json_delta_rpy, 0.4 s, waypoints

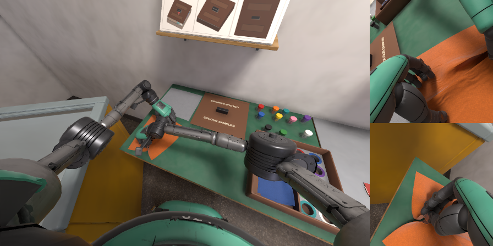R 387 245 15, 0 1 -100, 35 94 1, 0, tips 12 49 120, 25 50 125, 4 59 125, -13 50 122, -28 51 109. L 536 189 14, 0 -1 -100, 33 94 -1, 65, tips 15 -6 125, 21 -84 126, 4 -88 125, -13 -80 122, -28 -82 109. Base. Head 8 46. Camera 118 10 560, 62 10 -78, 14 -99 -1

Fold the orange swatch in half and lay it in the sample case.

{"right": {"position": {"x": 1.3, "y": -1.5, "z": -5.5}, "rotation": {"roll": -0.3, "pitch": 0.2, "yaw": 0.4}, "thumb": {"thumb_x": 6.1, "thumb_y": 17.3, "thumb_z": -8.8}, "index": {"index_x": -5.5, "index_y": -14.0, "index_z": -6.9}, "middle": {"middle_x": 0.5, "middle_y": -9.0, "middle_z": -4.0}, "ring": {"ring_x": 0.1, "ring_y": -0.6, "ring_z": -0.2}, "little": {"little_x": 0.1, "little_y": 0.6, "little_z": 0.0}}, "left": {"position": {"x": -0.4, "y": 1.2, "z": -6.4}, "rotation": {"roll": 0.1, "pitch": 0.3, "yaw": 0.5}, "grip": 0.02, "thumb": {"thumb_x": 2.2, "thumb_y": -41.9, "thumb_z": -8.2}, "index": {"index_x": -0.6, "index_y": 27.9, "index_z": -4.0}, "middle": {"middle_x": 0.1, "middle_y": 20.0, "middle_z": -1.6}, "ring": {"ring_x": 0.0, "ring_y": 10.2, "ring_z": -0.1}, "little": {"little_x": 0.4, "little_y": 11.0, "little_z": 0.0}}, "base": {"forward": -0.3, "left": -0.7, "turn_left": 0.0}, "head": {"pan": 0.1, "tilt": 0.0}}
